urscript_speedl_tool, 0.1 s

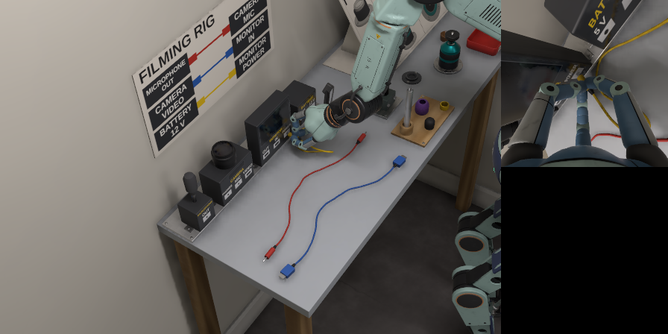R 2 1263 1289, -59 71 38, 60 70 -39, 0, tips 0 -3 141, 9 3 145, -10 1 144. Base. Camera 1309, -7 73 68, 100 9 0

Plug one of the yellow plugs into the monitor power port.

speedl(in_tool([0.008, 0.002, -0.003, 0.06, 0.00, -0.01]), a=5)
rq_move(228)
set_thumb([0.000, 0.000, 0.000])
set_index([0.000, 0.000, 0.000])
set_middle([0.000, 0.000, 0.000])
set_base([0.000, 0.000, 0.00])
